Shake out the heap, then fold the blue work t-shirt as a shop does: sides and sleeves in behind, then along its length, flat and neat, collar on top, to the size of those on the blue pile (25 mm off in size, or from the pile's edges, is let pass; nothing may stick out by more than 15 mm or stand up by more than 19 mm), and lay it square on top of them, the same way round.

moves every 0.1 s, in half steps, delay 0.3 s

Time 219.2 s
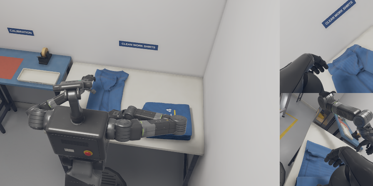C549 R469879511484598506409483537059t515510624i521584625m504584625r487584622l472587609e569818470 L429871590512590541475543413059t515490624i521416625m504416625r487415621l472413609e350856511

R501498517 B491500500
R501498517 B491500500
R501498520 B490500500
R502498522 B489500500
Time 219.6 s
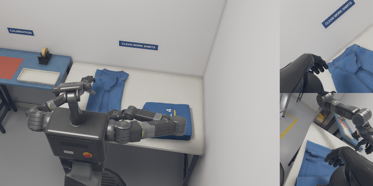C549 R469879511484598506409483537059t515510624i521584625m504584625r487584622l472587609e568818469 L429871587512591541475543413059t515490624i521416625m504416625r487415621l472413609e350856508

R502498524 B489500500
R502498524 B488500500
R501498527 B487500500
R503498529 B486500500
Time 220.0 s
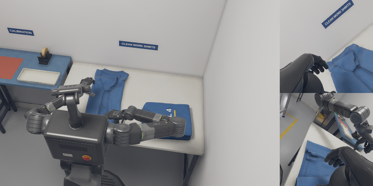C549 R469879511484598506409483537059t515510624i521584625m504584625r487584622l472587609e567817467 L428871584512591541475543413059t515490624i521416625m504416625r487415621l472413609e349856504

R504498527 B486500500
R504498530 B486500500
R504498530 B485500500
R502498532 B485500501
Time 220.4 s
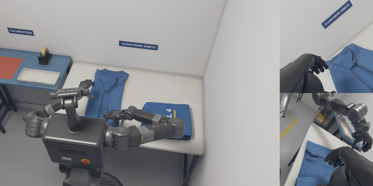C549 R469879511484598506409483537059t515510624i521584625m504584625r487584622l472587609e566817465 L428871578512590541475543413059t515490624i521416625m504416625r487415621l472413609e349856499

R502498532 B484500501
R502498534 B483500500
R503498536 B483500499
R502498534 B483500500
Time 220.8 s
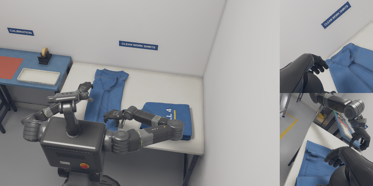C549 R469879512484598506409483537059t515510624i521584625m504584625r487584622l472587609e564817461 L427871572512590541476543413059t515490624i521416625m504416625r487415621l472413609e348856493

R503498536 B483500500
R503500536 B482500500
R503498536 B482500500
R505498537 B481500500
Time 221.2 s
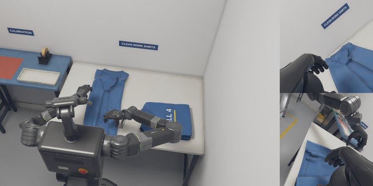C549 R469879512484598506409483537059t515510624i521584625m504584625r487584622l472587609e561817458 L426871565512590541476543413059t515490624i521416625m504416625r487415621l472413609e347856486

R503496539 B481500500
R505498537 B481500500
R503498536 B482500501
R503498539 B482500500
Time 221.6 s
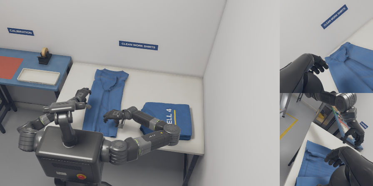C549 R469879512484598506409483537059t515510624i521584625m504584625r487584622l472587609e558818454 L425871557512591541476543413059t515490624i521416625m504416625r487415621l472413609e346856479

R503498539e486498521 B482500500
R505498537 B481500500
R505498537 B481500500
R503496536 B481500500
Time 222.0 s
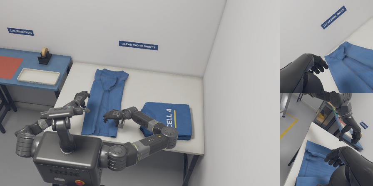C549 R469879512484598506409483537059t515510624i521584625m504584625r487584622l472587609e555819450 L424871550512591541476543413059t515490624i521416625m504416625r487415621l472413609e345856471

R503498536 B482500500
R505498537 B482500500
R503498539 B483500500
R503498536 B483500500
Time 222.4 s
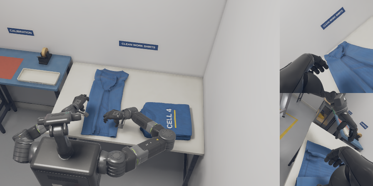C549 R469879511484598506409483537059t515510624i521584625m504584625r487584622l472587609e551819446 L423871543512590541476543413059t515490624i521416625m504416625r487415621l472413609e344856463

R503498536 B483500500
R504498533 B483500500
R504498533 B483500500
R502498532 B484500500
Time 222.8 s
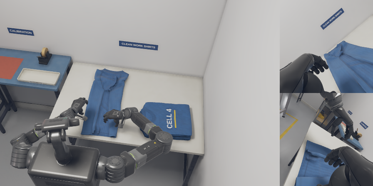C549 R469879512484598506409483537059t515510624i521584625m504584625r487584622l472587609e547821443 L422871535512591541476542413059t515490624i521416625m504416625r487415621l472413609e343856456

R502498532e482498519 B484500500
R502498532 B485500500
R504498530 B485500500
R504496527 B486500500
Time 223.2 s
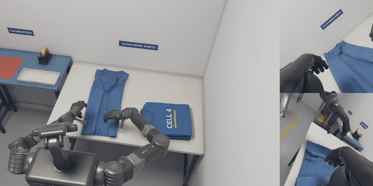C549 R469879512484598506409483537059t515510624i521584625m504584625r487584622l472587609e543822439 L421871528512590541476543413059t515490624i521416625m504416625r487415621l472413609e343856449

R503498526 B487500501
R503498526 B487500501
R502498524 B488500500
R503496523 B488500500
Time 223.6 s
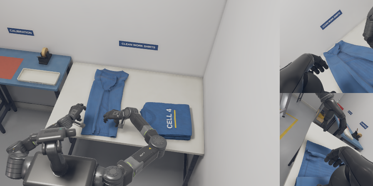C549 R469879512484598506409483537059t515510624i521584625m504584625r487584622l472587609e539822437 L421871522512590541476543413059t515490624i521416625m504416625r487415621l472413609e342856443

R501496520 B489500500
R501498520 B490500500
R501498517 B491500500
R501498517 B492500500
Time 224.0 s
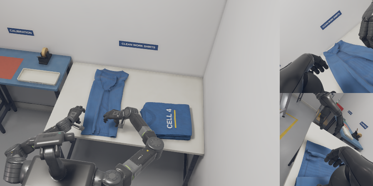C549 R469879512484598506409483537059t515510624i521584625m504584625r487584622l472587609e535823435 L420871518512590541476543413059t515490624i521416625m504416625r487415621l472413609e341856438

R503498516 B492500500
R501496514 B493500500
R502498512 B493500500
R500498510 B494500500
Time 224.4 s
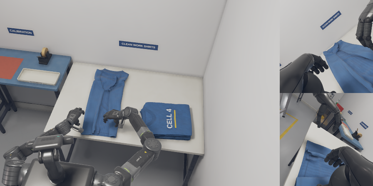C549 R469879512484598506409483537059t515510624i521584625m504584625r487584622l472587609e531823433 L419871514512591541476543413059t515490624i521416625m504416625r487415621l472413609e341856434

R501498507 B495500500
R499498506 B497500500
R501498504 B498500500
R500498503 B498500500
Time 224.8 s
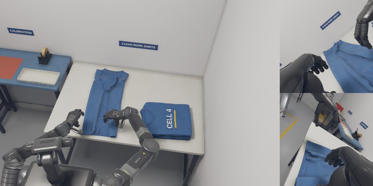C549 R469879512484598506409483537059t515510624i521584625m504584625r487584622l472587609e529823432 L419871512512590541476543413059t515490624i521416625m504416625r487415621l472413609e340856432

hold
hold
hold
hold
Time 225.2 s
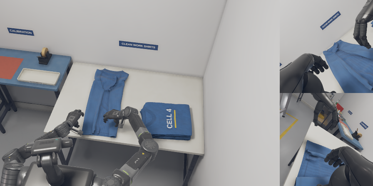C549 R469879512484598506409483537059t515510624i521584625m504584625r487584622l472587609e527824432 L419871511512591541476542413059t515490624i521416625m504416625r487415621l472413609e340856431

R501506492505512503500t500499500i500501500m500502500r500501500l500501500 L499508496502502499500t500501500i500499500m500499500r500499500l500499500
R503512485508524507500t500498500i500502500m500503500r500502500l500502500 L501518492504506499500t500502500i500498500m500498500r500498500l500498500
R507518477510532510500t500496500i500504500m500505500r500504500l501501500 L501526489506506498500t500504500i500495500m500495500r500496500l500496499
R505514478512532511500t500498500i500502500m500502500r500502500l500502500 L503524487506506498500t500502500i500498500m500498500r500498500l500499500
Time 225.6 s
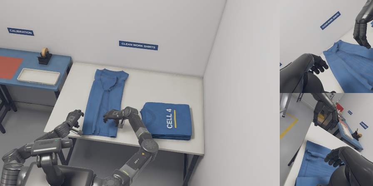C549 R469879512484598506409483537059t515510624i521584625m504584625r487584622l472587609e527824432 L419871510512590541476543413059t515490624i521416625m504416625r487415621l472413609e340856430

R505518478513532510500t500495500i500505500m500504500r500505500l500504499 L501526489506506498500t500505500i500495500m500495500r500496500l500497499
R504516479513532510500t500497500i500502500m501502500r500502500l500503499 L502526490506508498500t500502500i500498500m500498500r500498500l500499500
R504518479512532508500t500495500i500505500m501505500r500505500l500504498 L501526492506508498500t500505500i500495500m501495500r500495500l500496498
R502516480510530510500t500498500i500502500m500502500r500502500l500502499 L500524490506506498500t500501500i500499500m501499500r500499500l500499500
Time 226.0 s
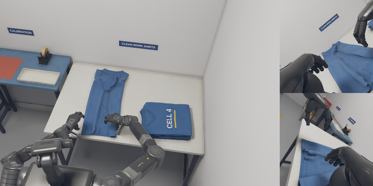C549 R470882509480597517419474553066t515507624i521587625m503588625r487588622l472590609e535826424 L419876509515589543473546415065t515493624i521413625m504413625r487412621l472410609e339858427

R501514482510526510500t500495500i500505500m500505500r500505500l499506498e517512473 L500522490504506499500t500505500i500495500m500495500r500495500l500496498
R498512481509524511500m500503500 L500520490504506499500
R498512481509524508500m500503500 L501518492504506499500t500503500i500497500m500497500r500497500
R502514483509528508500t500497500i500503500m500503500r500503500l500504498 L502522490506506498500t500504500i499497500m500497500r500497500l500498499
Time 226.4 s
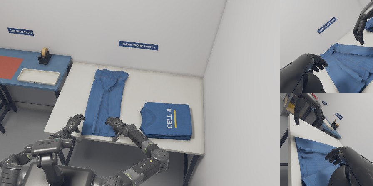C549 R471886506479594529433465566075t515502624i521592626m504592625r487592622l473590609e541825418 L420881507518587546470549418073t515497624i521409625m504409625r487408621l472408608e337860423

R505516481512530508500t500496500i500504500m500504500r500504500l500503498 L502524490505506496500m500497500r500497500
R505518481513532510500m500504500l500503498 L501526489506506498500t500504500i500496500m500496500r500496500l501499500
R505518481513532510500t500497500i500503500m500503500r500503500l500504498 L500526490506506498500m500497500l500499500
R503518482512534508500t500497500i500503500m500503500r500503500l499505497 L501526489506508498500t500503500i500496500m500496500r500496500l500496498
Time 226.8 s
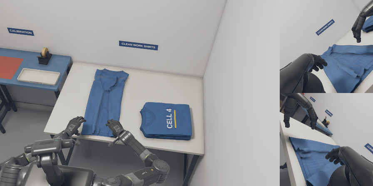C549 R470888503479590537447457574084t515497624i521596626m504596625r487597622l472596607e542838409 L420885506520585548467552421083t515502624i521404625m504404625r487404622l472404606e336861420

R503518482512534508500t500497500i500503500m500504500r500504500l499506497 L502526490506508498500t500503500
R502518480512534508500t500497500i500502500r500504500 L501526492506508498500t500504499i500498500m500496500r500496500l500496498
R505522483511530507500 L501528492t500502500i500498500
R503532487508518504500 L499534493502504499500e504510486
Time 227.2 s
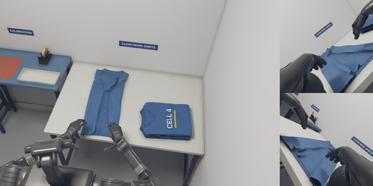C549 R471892500482586548467449579093t515493624i522601625m504600625r487601622l473597606e534857394 L421891504524583550464555425092t515507624i521399625m504400625r487399622l472402605e336863416

R502540496 L500542497e510514487
R500546500 L500546500e516516485
R498542501500500500500 L500544500e520518484
R500526500 L502526499e514510489
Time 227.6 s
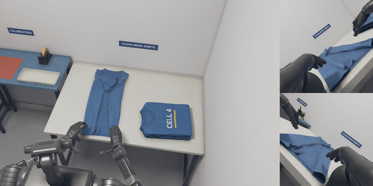C549 R472897497487582556482443580096t515491624i522602625m504603625r487604622l472600605e520871382 L421897503526582551462557427096t515509624i521396625m504397625r487396622l472398604e337866413

R499510498 L500510500e505504496
hold
hold
hold
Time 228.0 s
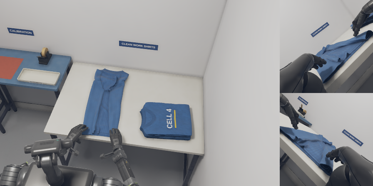C549 R472904497487582556482443580096t514490624i522602625m504603625r487604622l472600605e516873380 L421904503526582551462557427096t515509624i521396625m504397625r487396622l472398604e339868410

hold
hold
R501496502
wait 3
R500508497 L500506500
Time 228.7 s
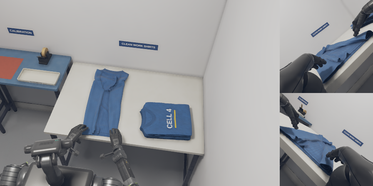C549 R472904497487582556482443580096t514490624i522602625m504603625r487604622l472600605e516873380 L421904503527582551462557427096t515509624i521396625m504397625r487396622l472398604e339868410

R500518497 L499516498
R499526498 L499522498
R500524500 L499522498
R499524498 L501522502502498499500
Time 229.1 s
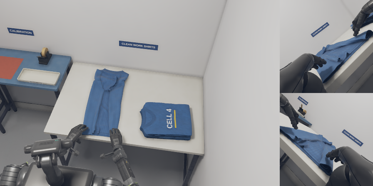C549 R472904497487582556482443580096t514490624i522602625m504603625r487604622l472600605e516873380 L421904503526582551462557427096t515509624i521396625m504397625r487396622l472398604e340868410

R499522498t501503501i499499500m500497500r501498500l500501500 L502522499t500498501i500502501m500503500r500503500l500502501
R498516491504502502500t501505501i499500500m500499500r501494500l500498501 L501514492506500498500t500495501i500501500m500501500
R497508484510502502500t500511503i500497501m500497501l500498501 L497504487510500497500t500489502i500504501m500502500r500505500l500503502
R495506475513500503500t500503500i500498500m500495500r500498500 L496502480512500493500t500496500i500504500m500505500
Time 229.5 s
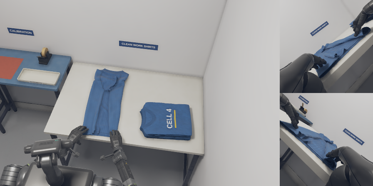C549 R472909497487582556482443580096t515491624i522602625m504603625r487604622l472600605e514874380 L421909503527582551463558427096t515509624i521397625m504397625r487396622l472398604e342870408

R494502474513500503500t500502499i500494500m500495500r500496500l500498501 L495500478512500493500t501498501i500503501m500502500r500504500l500503501
R495502475513500503500i500493500m500496500r500496500l500497501 L496500480512500493500t501490502i500507502m500504501r500503500l500502501
R495504475513500503500t500502499i500492499m500495500r500496500l500497501 L495500481513500494500t500501499i500504500m500504500r500504500l500503501
R494504474518500503500t500504500i500496500m500495500r500496500l500498501 L495500478517500492500t500498498i500508499m500505500r500505500l500503501
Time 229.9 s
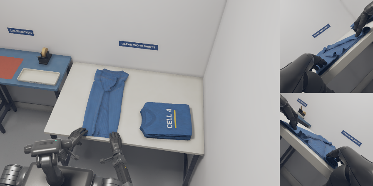C549 R472910495486578561483437576087t515498626i521600626m504601625r488600622l472598606e509877375 L421910501529578556465563431086t514502625i521401626m504401625r487401622l472402606e346874401

R495502471521500504500t500505500i500494500m500493500r500493500l500497502 L493502472519500492500t500499498i500506499m500506500r500507500
R494502467522500505500t500505500i500494500m500489500r500496500l500493502 L493504469521500491500t500493499i500508499m500510500l500505502
R496500470521500504500t500505500i500495500m500495500r500495500l500496501 L492504471518500491500t500495500i500502500m500503500r500505500l500503501
R496502480514500504500t500505500i500495500m500495500r500495500l500496501 L495502481512498493500t500484499i500508500m500506499r500505500l500505501
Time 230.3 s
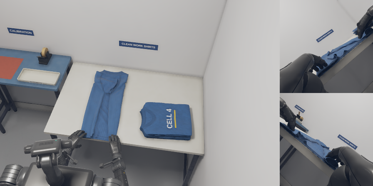C549 R470911490485571569485429569080t515501624i521595625m504596625r488594622l472595607e502879368 L420910497533570563468571438077t515498625i521408626m504405625r487407622l473407608e355879388

Rt500505500m500499500r500493500l500497501 Lt500498500i500502500m500503500r500503500l500502500
Rt500514500i500492501m500495500l500496501 L498498501502500499500t500493500i500505500m500504500r500505500l500504500
Rt500501500i500499500m500499500r500499500l500499500 Lt500506500i500499500m500501500r500501500l500499500
Rt500508500i500494500m500496500r500496500l500496500 L500500503
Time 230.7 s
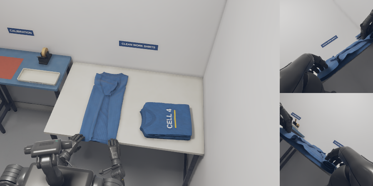C549 R470910485483562577487421560067t515507624i521588625m504589625r488588622l472589609e493880361 L419910492536562570472579445058t515487624i521415626m504413625r487413622l473413609e372881375

Rt500494500i500500499m500498500r499501500l500502500 Lr500498500
Lr500499500
Ri500502500m500498500
hold
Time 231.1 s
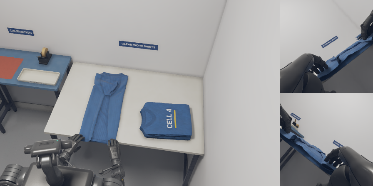C549 R469910485483562577487421560058t515513625i521585626m504587625r488585622l472585609e493880361 L418910492536561570472579446059t515489625i521416626m504414625r487415622l473412609e373881375

hold
Rm501497500
hold
Ri500499500
Rm500497499
hold
Rm500497499
Rm500497500
hold
R500500503503500500500m500499500r500496500l500496500 L500500503504500499500t500499500r500504500l500504500
R499502506511500501500t500506500i500496500m500498500r500494500l500494500 L501500504511500494500t500494500i500502500m500502500r500505500l500506500
R498502507518500503500t500501500i500498500r500499500l500500499 L503500507517500492500t500498500i500501500r500501500l500501500e539498507
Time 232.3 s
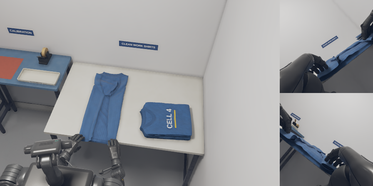C549 R469910485483562577487421560062t515508625i521585625m504586625r487586622l472588609e493880361 L419910492536561570472579446061t515491624i521415626m504414625r487414622l473412609e373881375

R499502508522500505500t500504500i500495500m500495500r500497500l500499500 L503500507520500489500t500497500i500504500m500505500r500502500l500501500e531498513
R499500511522500505500t500504500i500495500m500495500r500495500l500497500e460504520 L503500510521500491500t500496500i500504500m500505500r500504500l500503500e519500520
R499500511522500505500i500495500m500495500e462502526 L503500510520500489500i500504500m500505500e513500526
R498500510522500505500t500504500i500495500m500495500r500495500l500496500e469502528 L503500510520500489500t500496500i500505500m500505500r500505500l500504500e505500529
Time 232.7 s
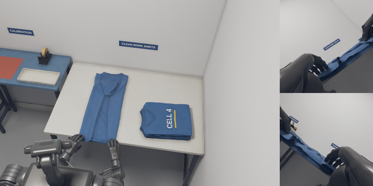C549 R469910486482556581487417555058t515511625i521583625m504584625r487583622l473583609e490881362 L419910493538556574474583450057t515488624i521416626m504416625r487418622l473416609e378881375

R498500510522500505500t500504500i500496500m500495500l500496500e480500532 L502500509520500489500t500496500i500505500m500505500r500504500l500503500e502500532
R499500511522500505500t500504500i500495500m500495500r500495500l500496500e485500535 L502502509521500491500t500493499i500504499m500502500r500505500l500505500e498500535
R499502511522500505500t500504500i500496500m500496500l500496500e492498540 L503500510521500491500t499500500i500502500m500501500r500502500l500501500e496498539
R499500508518500503500t500504500i500495500m500496500r500495500l500496500e499498534 L502500509517500492500t500496500i500505500m500505500r500505500l500504500e493498536
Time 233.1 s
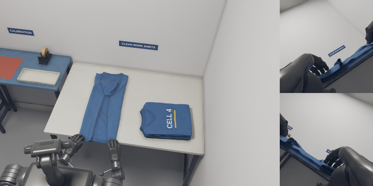C549 R469910488480541589491409540047t515516625i521577625m504578625r487577622l473580609e483881366 L420910495542541581481591464046t515484624i521422626m504423625r487423622l473420609e381881379

R499498506t500504500i500496500m500496500l500496500 L502496506l500504500e491500520
R500494503t499505500i500495500m500496500r500495500l500496500 L501494502t500496500i500506500m500505500r500505500e487500503
R498492501t499505500m500496500l500496500 L502492499498500501500t500496500i500504500m500505500l500504500e487502493
R500492500497500500500t500505500i500495500m500496500r500495500l500495500 L502494499t500496500i500506500m500505500r500505500l500504500e487502493
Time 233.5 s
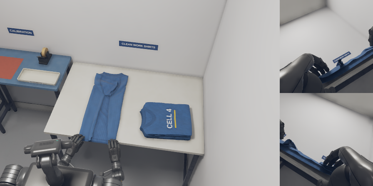C549 R469909490479528594493404527037t516520625i521572625m504573625r487573622l473574609e481881373 L420909496544528585487596475038t515480624i521427626m504427625r487428622l473425609e380881386

R500494500t500504500m500496500 L500492500498500501500t500496500m500505500l500505500e487502493
R500494500497500500500t500505500i500495500m500496500r500495500l500495500 L500492500497500500500t500496500i500505500m500505500r500505500l500505500e487500493
R497494500497500500500m500495500l500497500 L500492500497500500500t500496500l500504500e487500493
R499492498t500505500i500495500m500495500r500494500l500496500 L500494500498500501500t500496500i500504500m500505500r500504500l500505500e488500494
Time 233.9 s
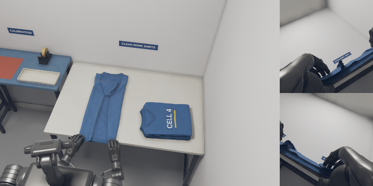C549 R469908490479529594493404528027t515526625i521567626m504569625r487568622l472569609e481881373 L420908496544528585487596475027t515475624i521433626m504433625r487433622l473430609e378881386

R499492498497500500500m500495500 L500494500498500501500t499496500r500503500
R500492500497500500500t500505500i500494500m500495500r500494499l500495500 L502492499497500503500t499496500i500505500m500505500r500505500l500505500
R500492500496500498500t500504500m500495500 L502490499496500501500t500495500
R500492500494500499500t500506500i500493500m500495500r501494499l500494500 L500490497494500502500t500495500i500506500m500505500r500506500l500506500
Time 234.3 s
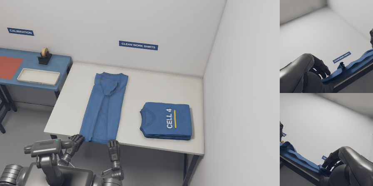C549 R468907490479530593493405529018t515530625i521563626m504564625r487564622l472565609e482881371 L420907496544530585486595474019t516471624i521437626m504437625r487437622l473435609e375881385

R499492498494500499500t500506500i500493500m500494500r501495500l500494500 L499490498t500495500i500506500m500506500r500506500l500506500
R499492498t500506499i500492499m500494499r500495500l500494500 L500492500497500503500t500495500i500507500r500506500l500506500
Rt500508499i500490498m500493499r500495500l500494500 Lt500495500i500507499m500506500r500506500l500506500
Rt500505499i500493498m500493499r500494500l500494500 Lt500494500i500508498m500507499r500506500l500506500
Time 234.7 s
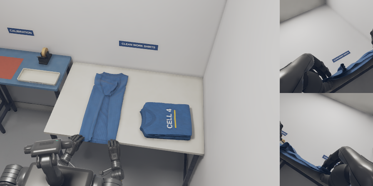C549 R468906489480533592492405532009t515535625i521558626m504559626r487558621l472560609e482881369 L420905496543532584485595471008t515466624i521442626m504442626r487442622l472440609e374881383

Ri499495498m500493499r500494500 Lm500507499r500505500
Rm500492498r500494499 Lt501487496i499509497m500505497
Rt501517494i499489496m500494496 L500502500t502474490i498515494m501508495
Rt502529489i498483494m500492495 Lt504464483i498521490m501511493
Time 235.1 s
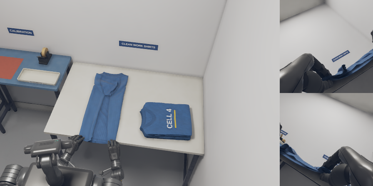C549 R468905489480534592492406533005t515535626i522555627m504555627r487552623l472551610e482881368 L420904496543534584484594470002t515465626i521447626m504447627r487450622l472449610e374881382

Rt504537482i498478490m501489493 Lt505464483i499522490m501512494
Rt504536483r502494497
hold
hold
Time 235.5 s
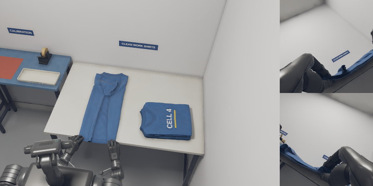C549 R468904489480533592492406532003t514537625i520555627m503555627r486550623l472550610e482881368 L420904495543534584484594470000t514462625i520447626m503448626r487450623l472451610e374881382

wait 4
R494494438487502497500 L491492438490500503500
R486484375479502496500 L480482374481500508500
R480472341471500495500 L477470341476502512500
R482456370472500494500i499478491 L482456370476502512500
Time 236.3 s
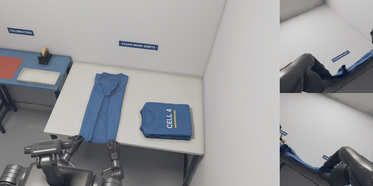C549 R468904489480533592492406532002t515538625i520555627m504555627r487550623l472549610e482881368 L420904495543534584484594470000t514462625i520447626m503448627r487450623l472451610e374881382

R488450415469500494500 L490450415474500513500
R493444454469500494500 L496442454473500514500
R497448477475500495500 L500448477476500512500
R497466490 L500466490
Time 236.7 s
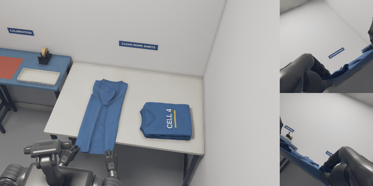C549 R465900465482548586489412547002t515538625i520555627m504555627r488546621l472549610e485877340 L417900471541548578478588458000t515462625i520447626m503448626r487452623l472451610e363877356

R499488496494500499500
hold
L498500501500500500500
hold
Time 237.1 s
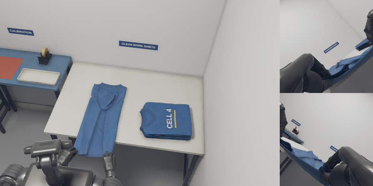C549 R464892458484562577487422561002t515537625i521554627m504555626r488546620l472549610e494873332 L416892464536562570471579445000t515463625i520448626m503448626r487452622l472451610e353873351

L500500503
hold
R500500503
R500502503 L501500504
hold
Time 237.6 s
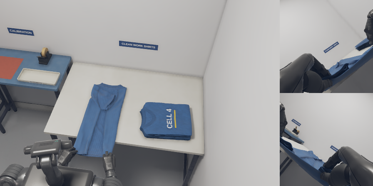C549 R464891457483562576487422561002t515537625i521554627m504555626r488546620l472549610e494873332 L416891464537562570472579445000t515463625i520448626m503448626r487452622l472451610e353873350

hold
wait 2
R501474504494500499500 L501476504494500502500
R501450507487500497500 L501452504488500507500
R502432509483500495500 L502434506483500508500
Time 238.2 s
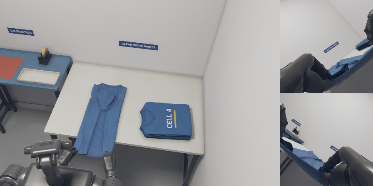C549 R464892458483562576487422561002t515537625i521554627m504555626r488545620l472549610e494873332 L416892464537562570472579445000t515463625i520448626m503448626r487452622l472451610e353873351

R502436506483500495500 L502434506483500508500
R502434506483500495500 L502434506485500507500
R501436507483498495500 L501436507485500507500
R500434516482498497500 L501436514483500508500
